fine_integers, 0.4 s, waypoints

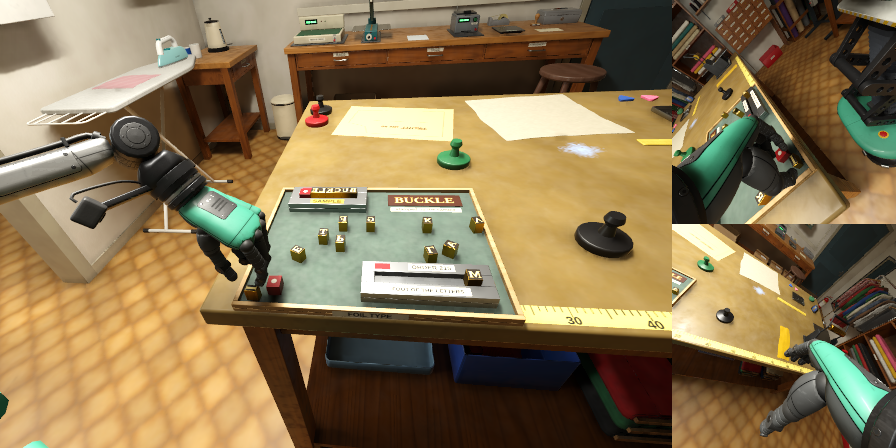R 415 -418 343, 0 0 -100, 100 0 0, 96, tips 15 -12 123, 21 106 124, 4 106 125, -13 107 122, -28 104 102. L 367 319 57, 0 0 -100, -17 99 0, 17, tips 15 -24 124, 15 -69 125, 7 -44 74, -10 -40 66, -22 -39 59. Base. Head 26 31. Camera 149 39 401, 69 38 -62, 43 -90 -7
41503,-41847,34280,-22208,-22216,6,9600,1494,-1203,12306,2111,10564,12424,395,10632,12533,-1254,10667,12163,-2814,10435,10223,36678,31884,5676,2663,-31299,12,1737,1516,-2393,12389,1526,-6908,12501,669,-4352,7379,-984,-4007,6588,-2155,-3936,5933,0,0,0,4525,5363

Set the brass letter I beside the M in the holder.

41529,-41877,34260,-22209,-22215,4,9600,1492,-1200,12307,2112,10562,12425,393,10631,12533,-1256,10666,12164,-2815,10434,10224,36712,31698,3500,2462,-31308,11,1722,1505,-2415,12387,1516,-6888,12496,664,-4362,7339,-988,-3999,6588,-2135,-3938,5940,-14,-2,-3,4520,5364
